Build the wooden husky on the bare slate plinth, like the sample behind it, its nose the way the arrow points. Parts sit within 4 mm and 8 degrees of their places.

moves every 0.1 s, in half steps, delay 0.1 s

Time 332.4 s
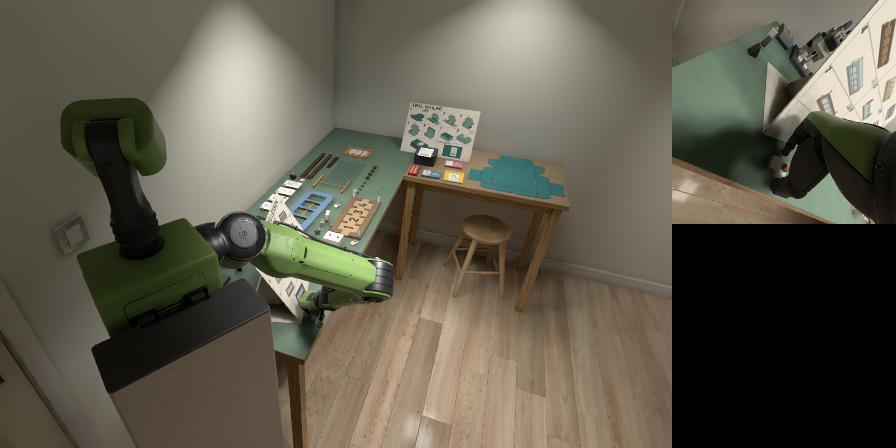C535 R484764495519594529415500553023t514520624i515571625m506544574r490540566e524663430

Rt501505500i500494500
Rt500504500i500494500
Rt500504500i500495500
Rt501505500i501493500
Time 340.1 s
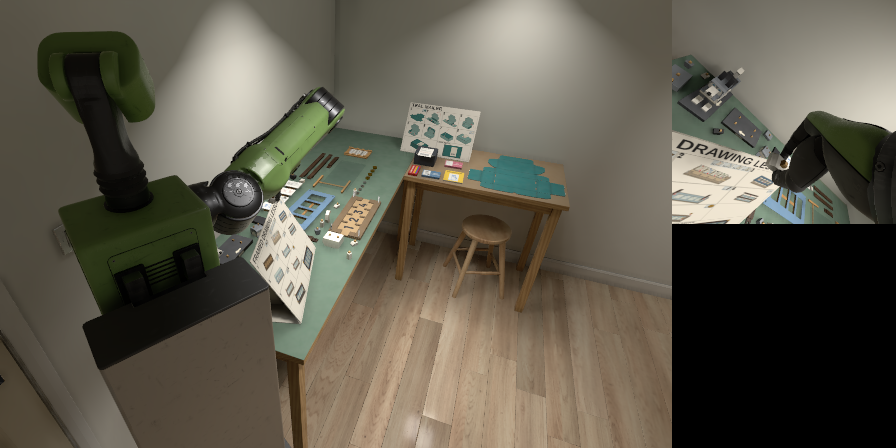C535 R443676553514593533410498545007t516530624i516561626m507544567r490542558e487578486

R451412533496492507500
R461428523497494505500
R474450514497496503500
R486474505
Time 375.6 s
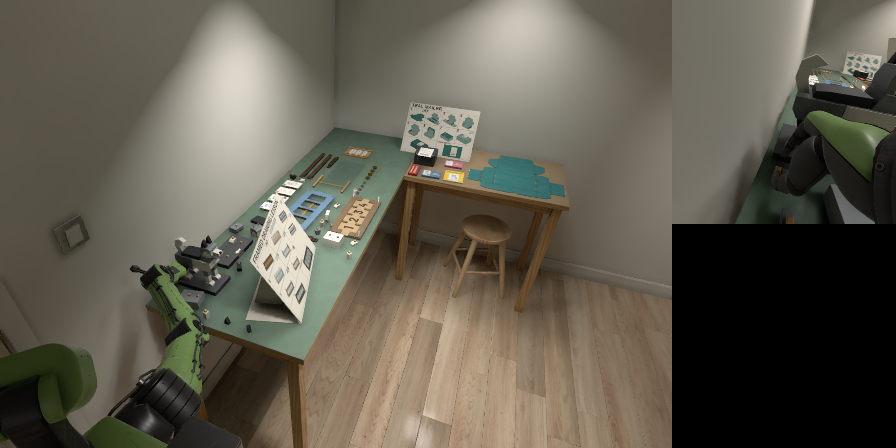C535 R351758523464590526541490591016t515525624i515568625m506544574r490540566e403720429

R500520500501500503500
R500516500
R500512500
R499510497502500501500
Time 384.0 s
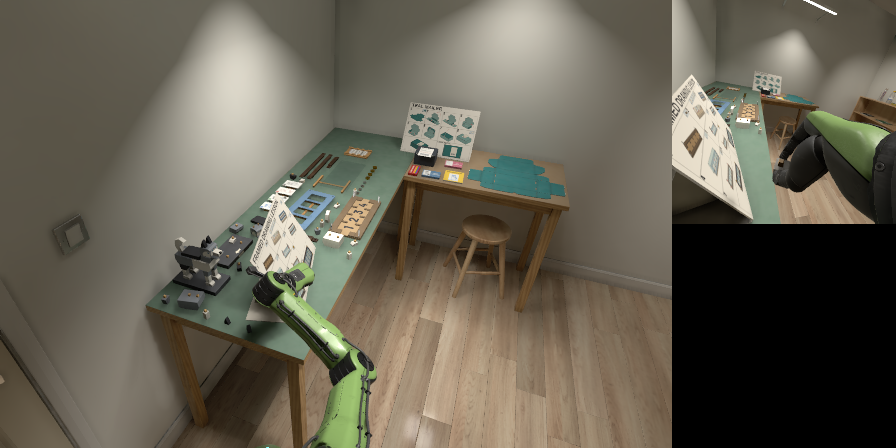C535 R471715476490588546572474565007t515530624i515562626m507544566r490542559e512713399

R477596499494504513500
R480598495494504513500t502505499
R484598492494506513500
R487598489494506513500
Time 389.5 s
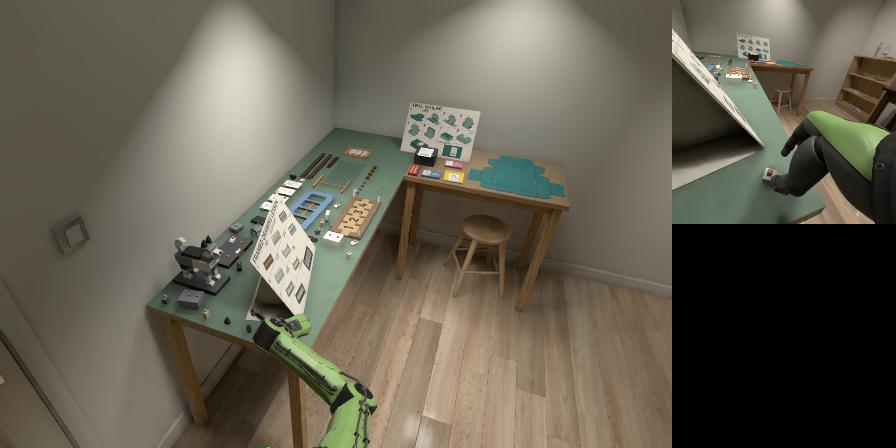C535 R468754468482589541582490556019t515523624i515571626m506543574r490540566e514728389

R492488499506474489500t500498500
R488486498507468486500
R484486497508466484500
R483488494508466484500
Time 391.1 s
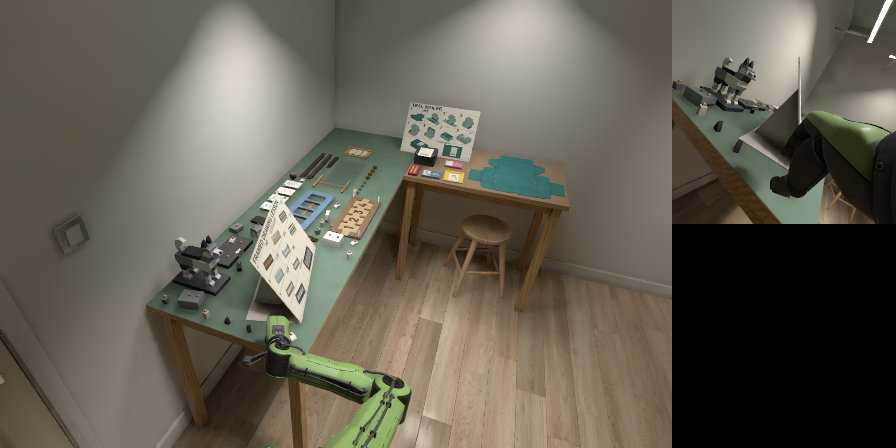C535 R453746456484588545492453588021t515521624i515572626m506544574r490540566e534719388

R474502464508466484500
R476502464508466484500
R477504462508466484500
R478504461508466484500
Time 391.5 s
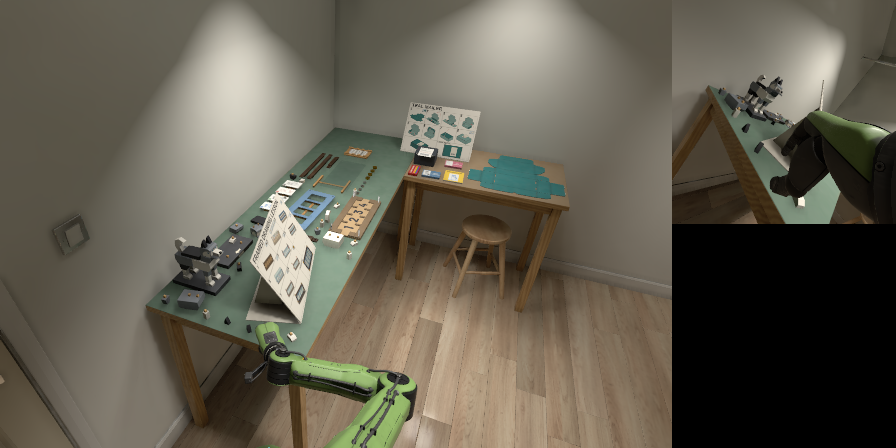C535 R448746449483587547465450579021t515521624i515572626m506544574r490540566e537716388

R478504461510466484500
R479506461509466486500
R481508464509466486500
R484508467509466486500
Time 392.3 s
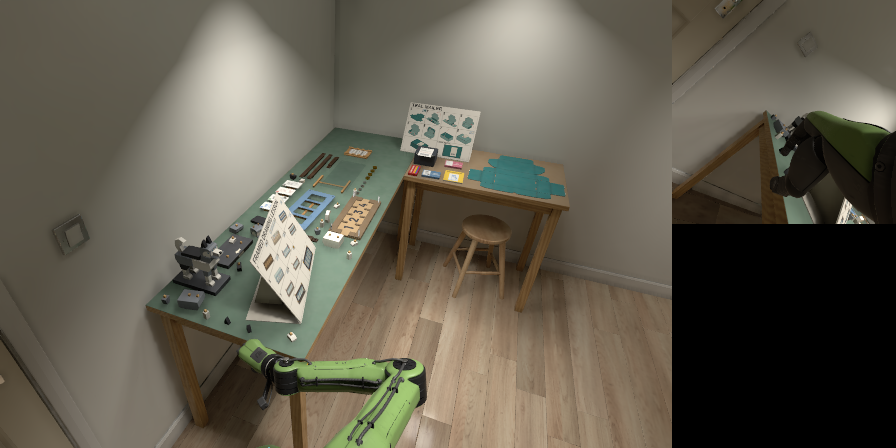C535 R440749435478584549423454543021t515521624i515572626m506544574r490540566e542706391

R495506502506464487500
R498504512507466486500
R500500517507466486500
R501498522505466485500
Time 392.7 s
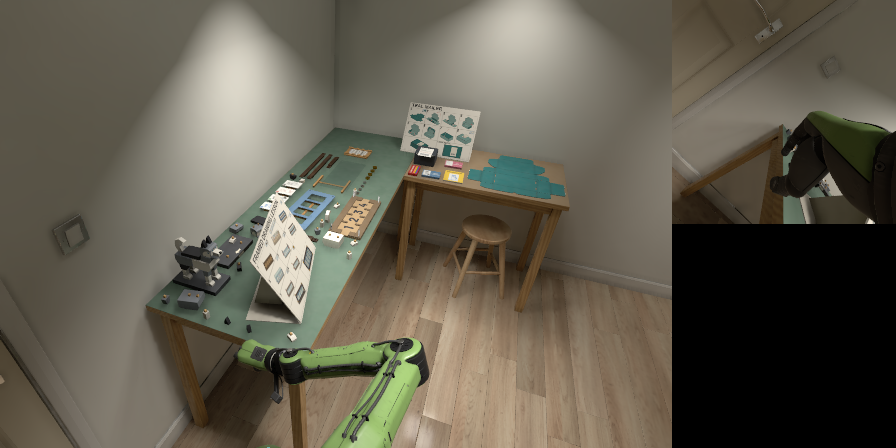C535 R439750436474584548410461519021t515521624i515572626m506544574r490540566e542693395

R502496524505464485500
R505492523503464484500
R506488521503466484500
R506484519501466484500
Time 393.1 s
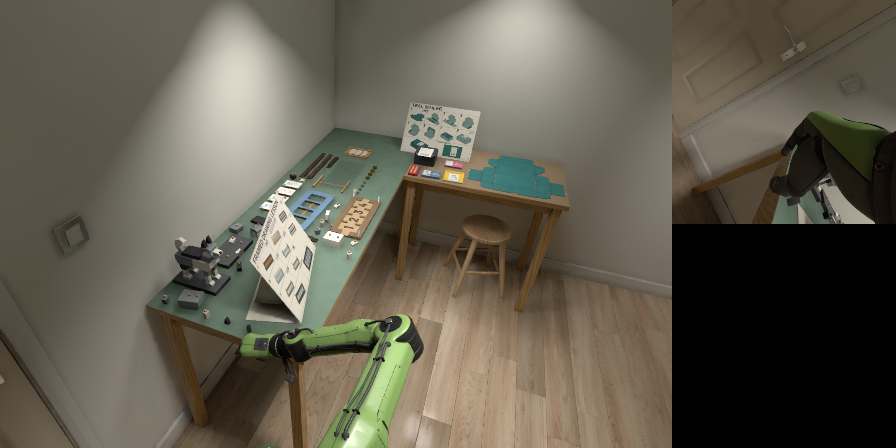C535 R440749441471585544405471494021t515521624i515572626m506544574r490540566e536679399

R506484515499466485500
R504480512500466483500
R506476508500466483500
R504472506498466482500
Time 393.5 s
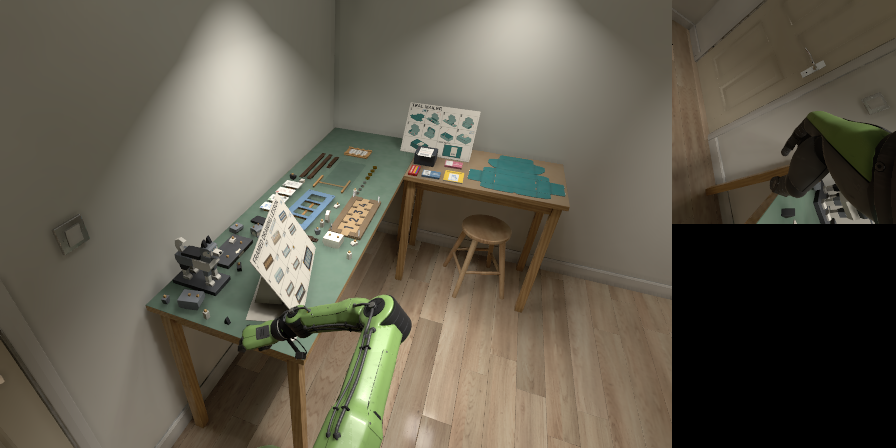C535 R441745444471588537406482469021t515521624i515572626m506544574r490540566e528667402

R504468501496466482500
R504468499496466482500
R503464497494468481500
R503462492494468479500
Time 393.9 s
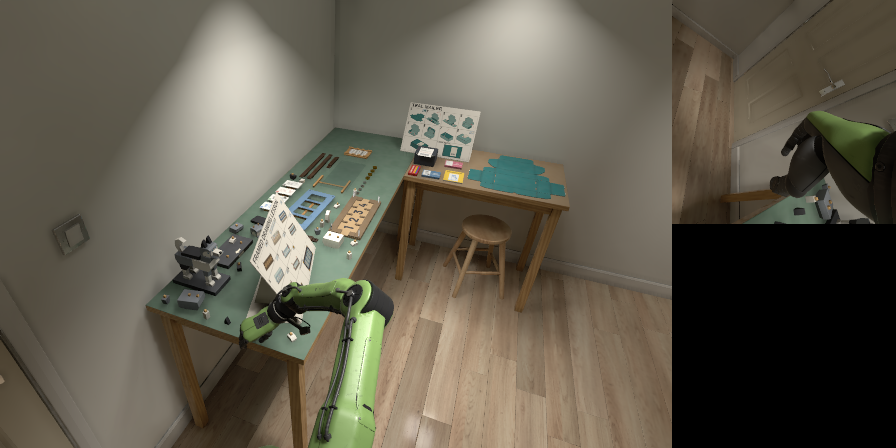C535 R442739444475593528415493447021t515521624i515572626m506544574r490540566e518658403

R499458489494468479500
R498458489494470481500
R499472491496482488500
hold
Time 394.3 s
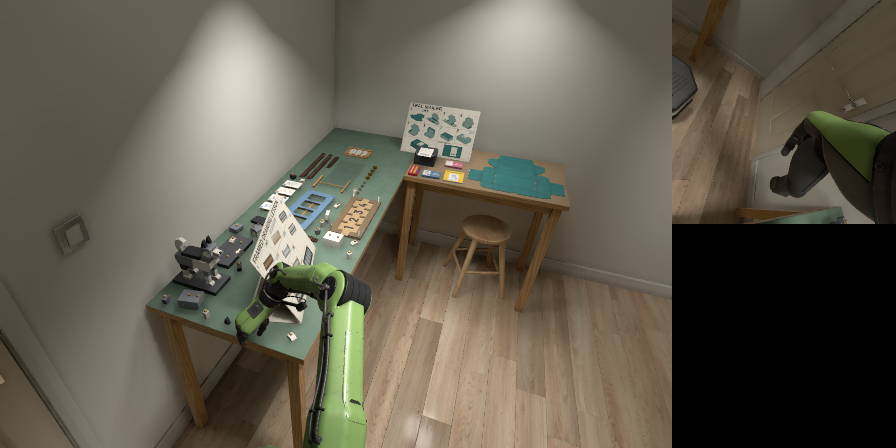C535 R442730442483597519429501430021t515521624i515572626m506544574r490540566e506650402

hold
hold
hold
hold
R498480493497488490500
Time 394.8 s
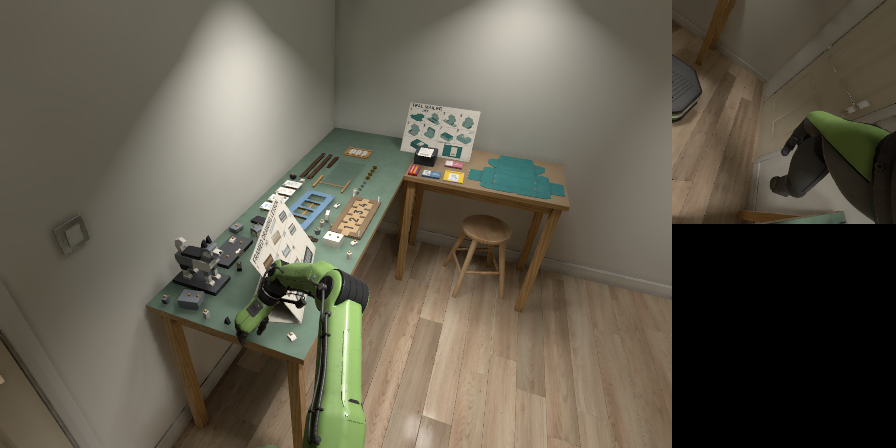C535 R443730441483597519429501429021t515521624i515572626m506544574r490540566e504649402

R497460484493474483500
R493448478491470478500
R491448476491472478500
R494458481493478483500
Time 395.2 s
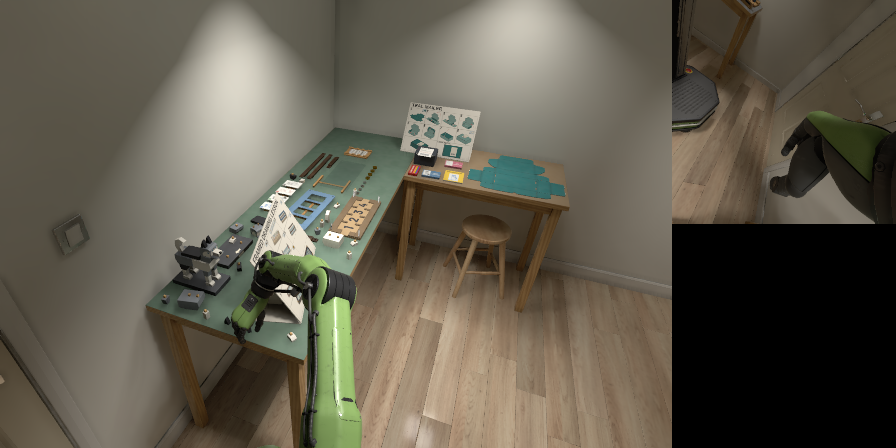C535 R442722438493599512443506418021t515521624i515572626m506544574r490540566e493645400

R496474486496484488500
R499486491
R499494496499498497500
hold
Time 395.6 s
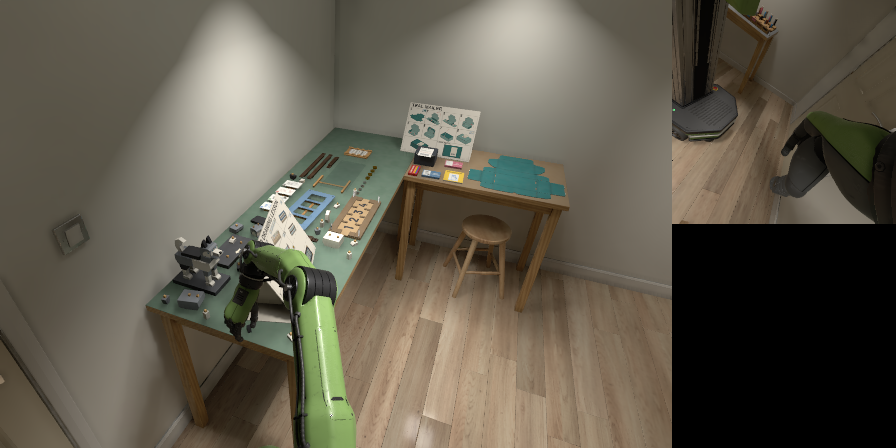C535 R441717435499600509451507413021t515521624i515572626m506544574r490540566e488644399

hold
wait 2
R502502501
hold
hold
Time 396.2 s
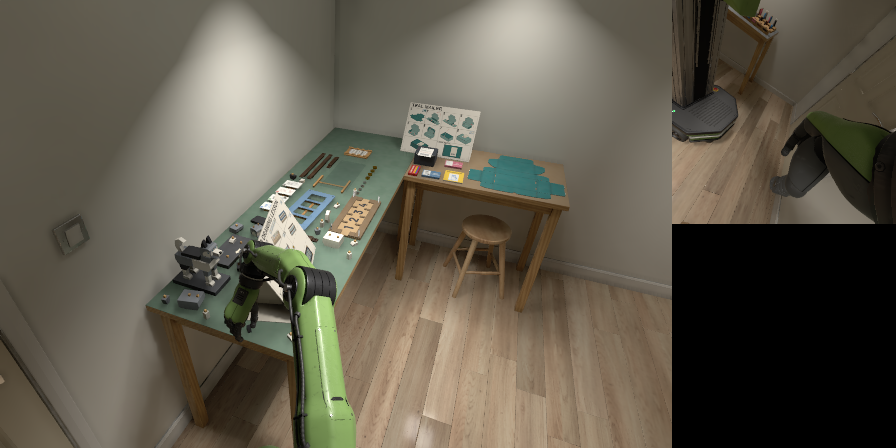C535 R442717435499600508451507413021t515521624i515572626m506544574r490540566e488644399

hold
B504500496
B514500484
B529499467
R498502506 B543498452
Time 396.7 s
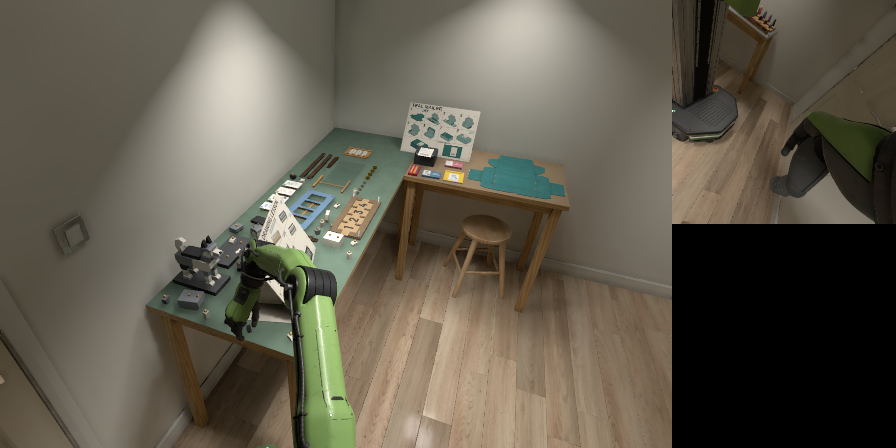C535 R444717438499600508449507414021t515521624i515572626m506544574r490540566e489644402

B554497442
B559497437
B558497437
R502500498 B553497441
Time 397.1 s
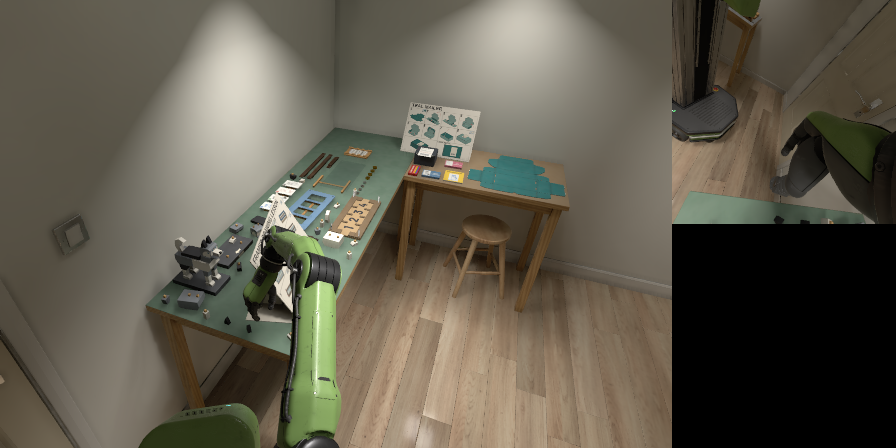C535 R452717456501600508437507423021t515521624i515572626m506544574r490540566e491644412

B544498451
B531499466
B516499483
R498496494
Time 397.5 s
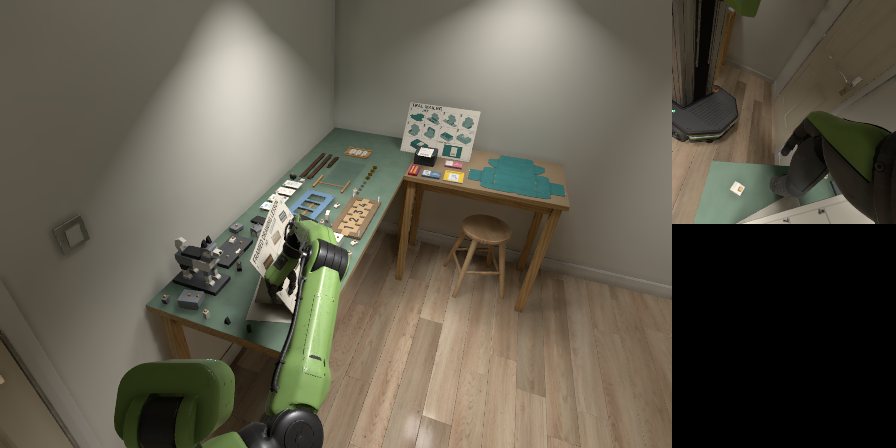C535 R463718471502600507426506433021t515521624i515572626m506544574r490540566e495644422

hold
hold
hold
hold
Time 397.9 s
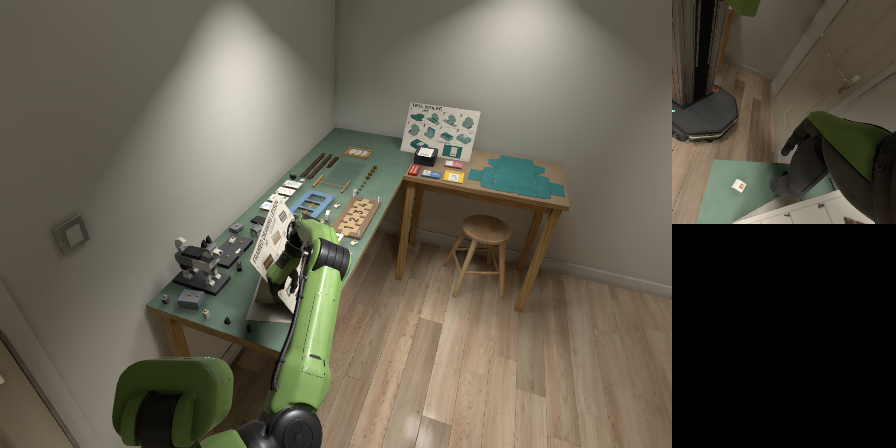C535 R464717471502600508426507434021t515521624i515572626m506544574r490540566e495644422

hold
R500498498
hold
hold
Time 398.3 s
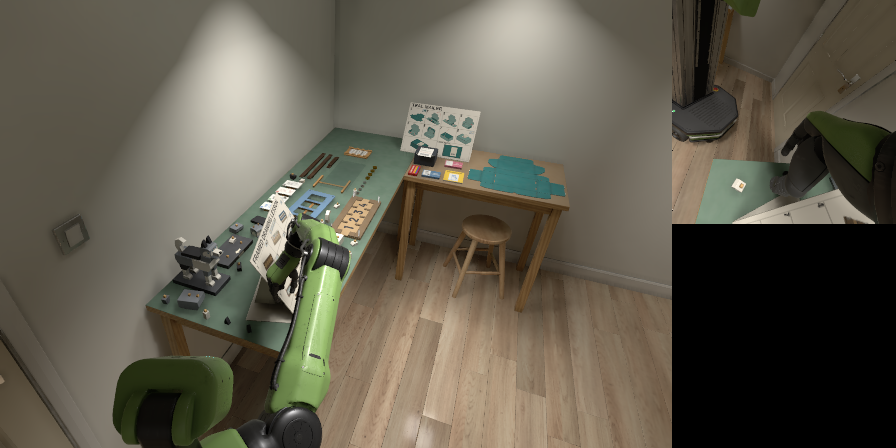C535 R463717471502600508426507434021t515521624i515572626m506544574r490540566e495644422

B500500500
R500504500
R500514498e500514500
R500528498e500530500
R500540500e500542500
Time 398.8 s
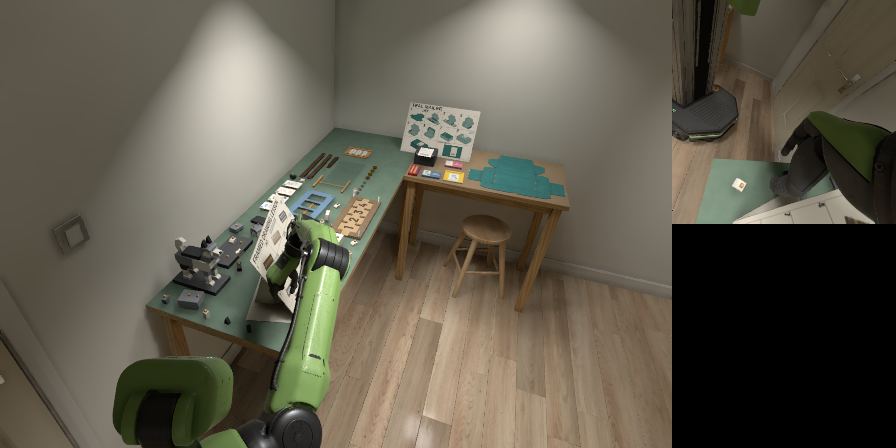C535 R463719471502600508426507434021t515521624i515572626m506544574r490540566e495647422

R500550502e500546500
R500552500e500546502
R500546500e500544500
R498544500e500544500
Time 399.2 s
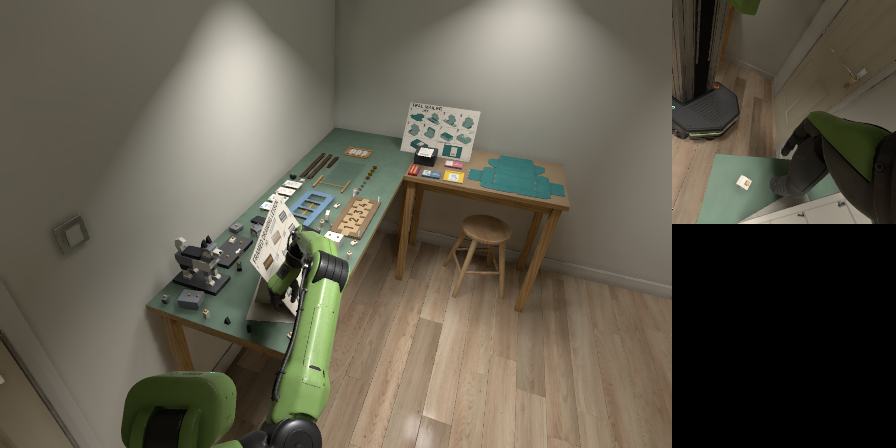C535 R463729471502600508426507434021t515521624i515572626m506544574r490540566e495654422

R498544500e500544500
R498544500e500544500
R500544500e500544500
R500542500e500544500
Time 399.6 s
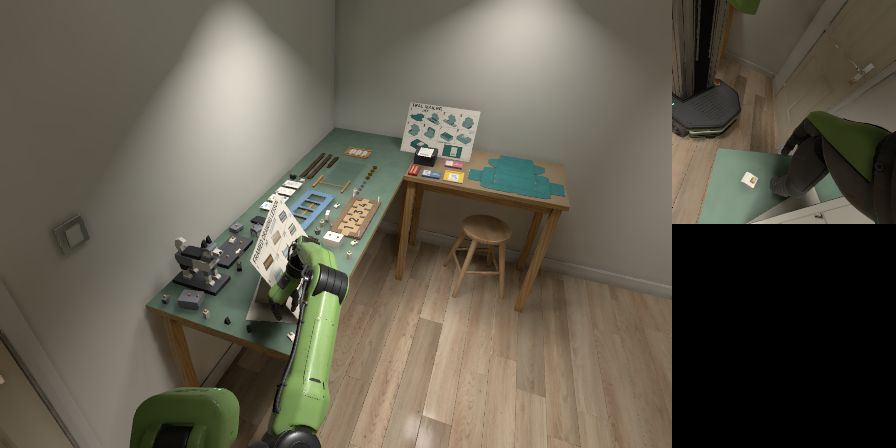C535 R463738471502600508426507434021t515521624i515572626m506544574r490540566e495664422

R500544500e500544500
R500542500e500544500
R500544500e500544500
R500540500e500542500
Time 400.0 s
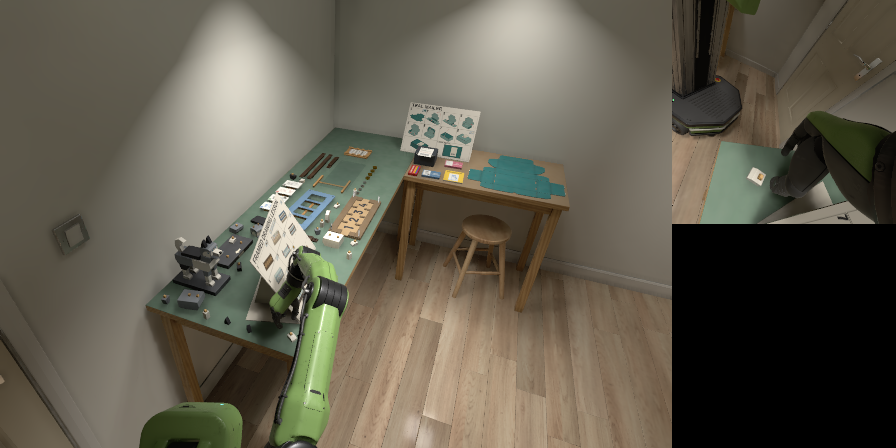C535 R463748471502600508426507434021t515521624i515572626m506544574r490540566e495673422

R500534500e500538498
R498520500e500528498
hold
hold
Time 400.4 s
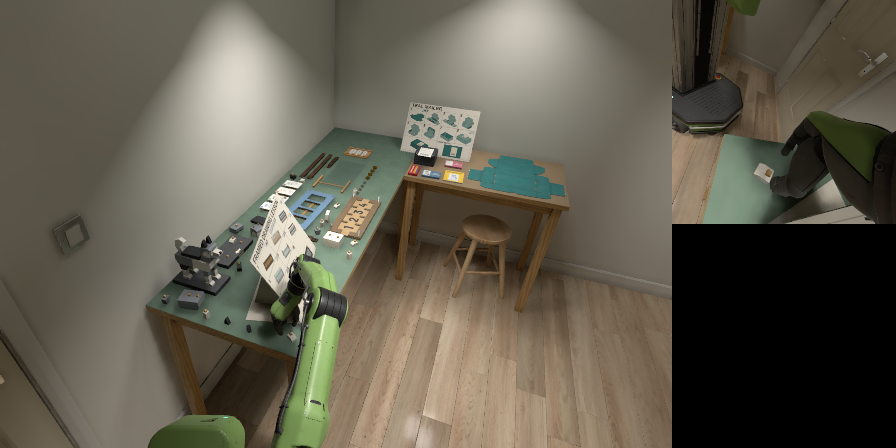C535 R463755471502600508426507434021t515521624i515572626m506544574r490540566e495682422

hold
hold
R512514502496502498500
R520524504494504494500
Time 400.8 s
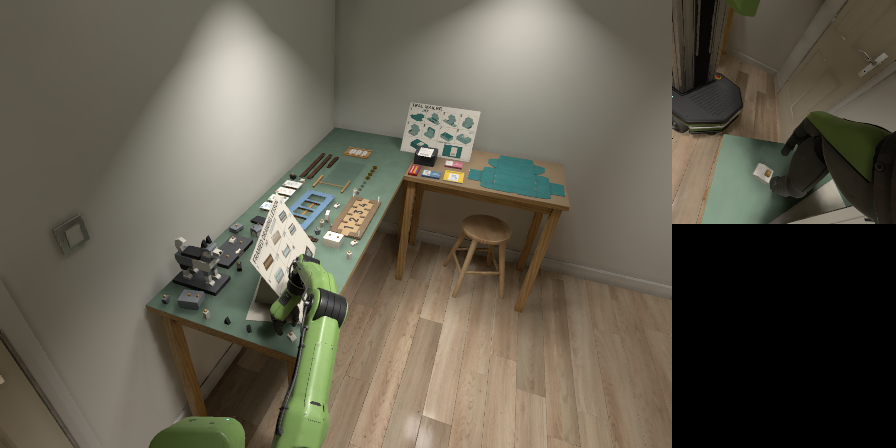C535 R463755471502600508425507434021t515521624i515572626m506544574r490540566e495682422

R514526504
R504522500500500500500
R500520498504500502500
R500520500
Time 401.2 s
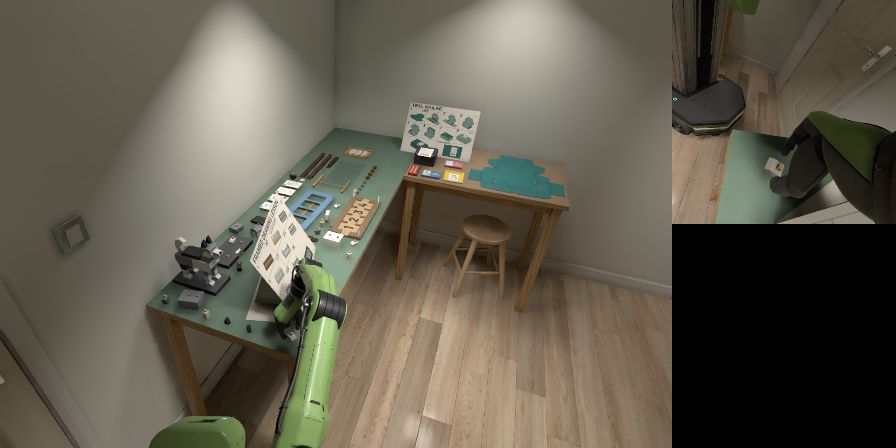C535 R466759472505600506425507435021t515521624i515572626m506544574r490540566e495685423

R500518500
R500514500502500500500
hold
hold
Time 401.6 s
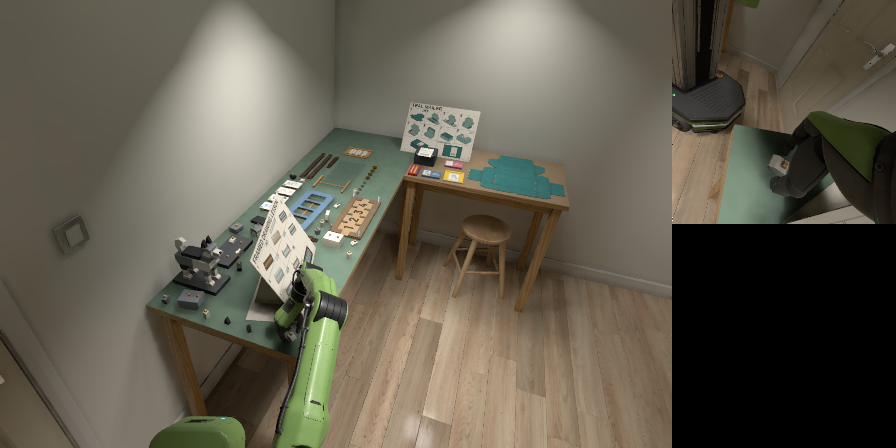C535 R466763472504600507424508435021t515521624i515572626m506544574r490540566e496685423

Rt500505500i500495500
Rt500506500i500494500
hold
Rt500505500i500493500
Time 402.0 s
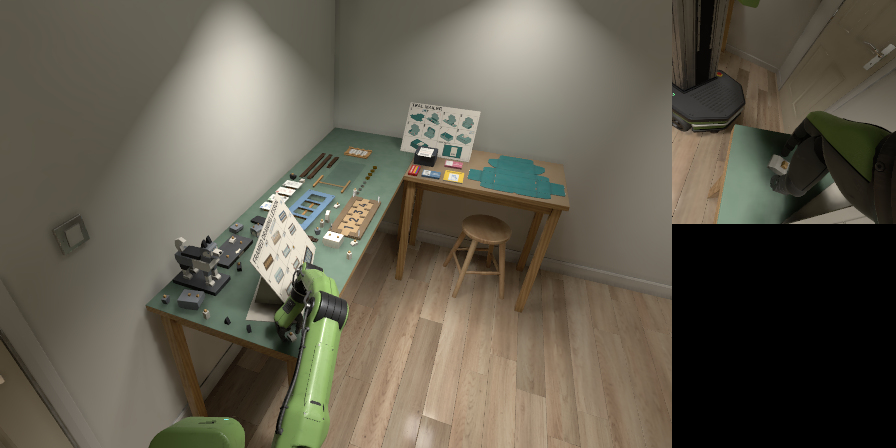C535 R466763472504600508424508435017t515525624i515569626m506544574r490540566e496685423

Rt500504500i500493500
Rt500504500i500493500
Rt500504500i501492500
Rt500501500i501496499
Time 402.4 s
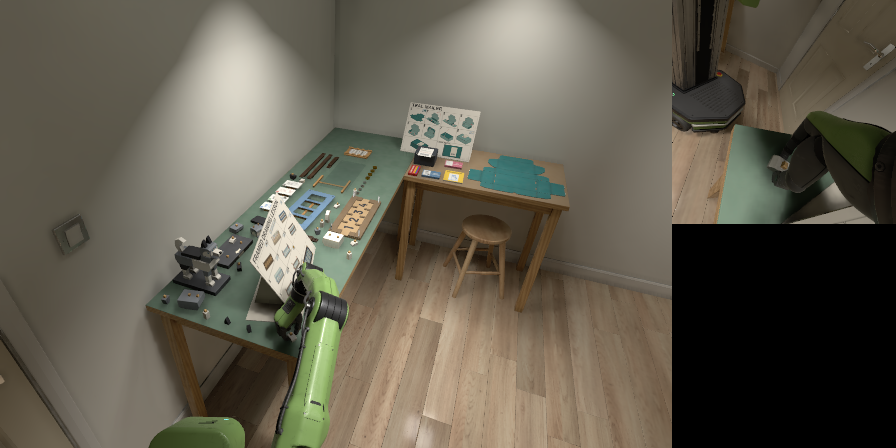C535 R466763472504600508424508435009t515529625i515563626m506544574r490540566e496685423

Rt500505498i501492497m500500499r500500499
Rt501510497i502489496m500500497r500500497
Rt501513496i502488496
R500498500502500502500m500500497r500500497
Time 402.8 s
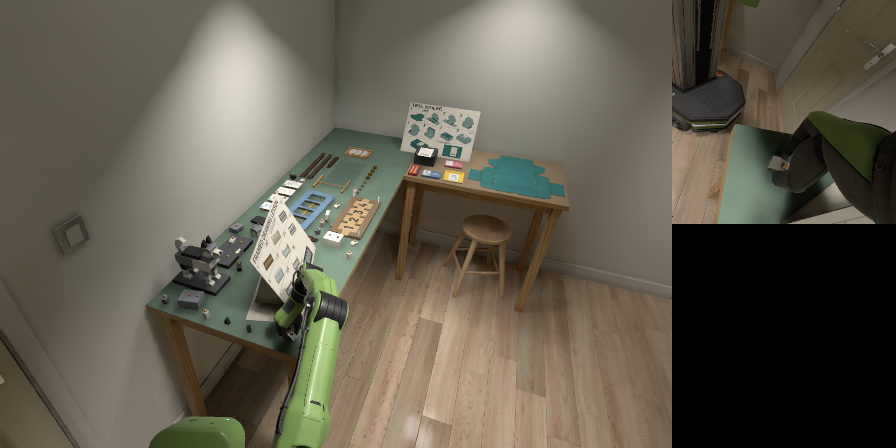C535 R466763472504600508424508435007t515529624i515560626m507544573r490540565e496685423

R500496500m500500497r500500497
R500488500500500502500m500500497
R498478500m500500497r500500497
R498464500498498502500
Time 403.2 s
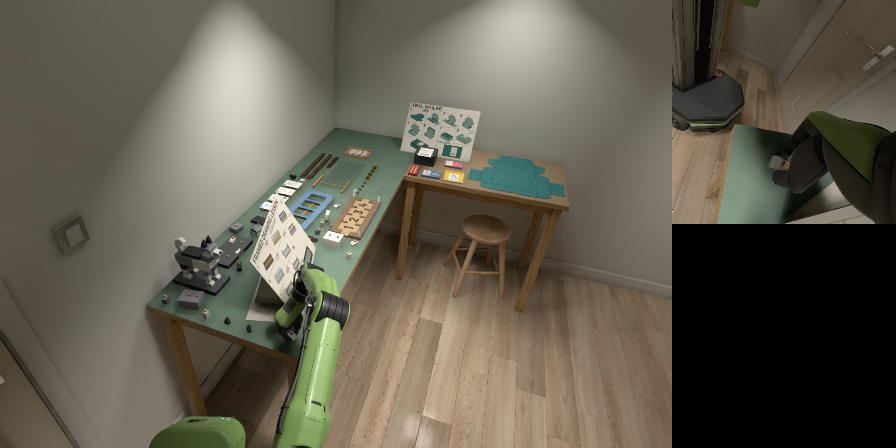C535 R466762472502600508424507435007t515530624i516560626m507544569r490540561e497685423

R500458500t502511497m500500497r500501497
R502470500
R500488500
Rt501512497m500500497r500501498
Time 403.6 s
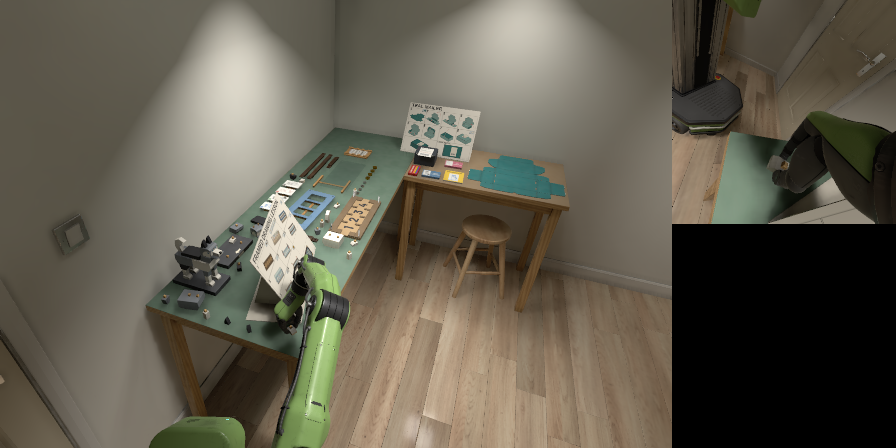C535 R466755472501600507425506434007t515530624i516560626m507544566r490541558e497683422

hold
hold
R500490498e500492500
R500476498m500501499r500501499e500476500
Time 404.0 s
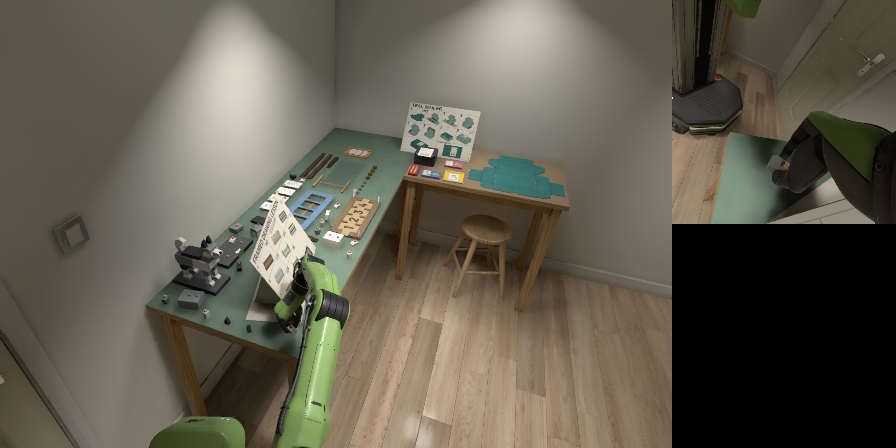C535 R466755472501600507425506434007t516530624i516560626m507544563r490542556e497682422

R500460500500500500500e500460500
R500450498e500454500
R500444498e500452500
R500446500e498452500
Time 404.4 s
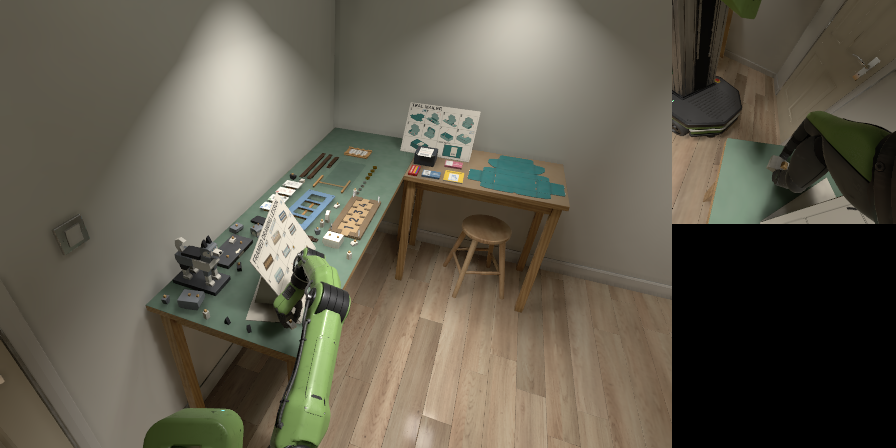C535 R466746472501600507425505434007t516530624i516560626m507545562r490543555e497673422

R500452500e498454500
R500454500e500456500
R500460500e500458500
R500470500e500462502
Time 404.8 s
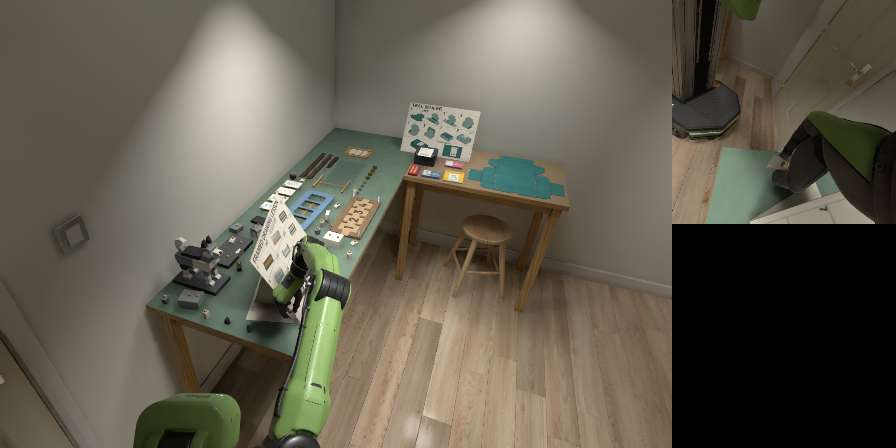C535 R466736472501600507425505434007t516530624i516560626m507545562r490543555e497665422

R500486498e500478502
hold
hold
hold
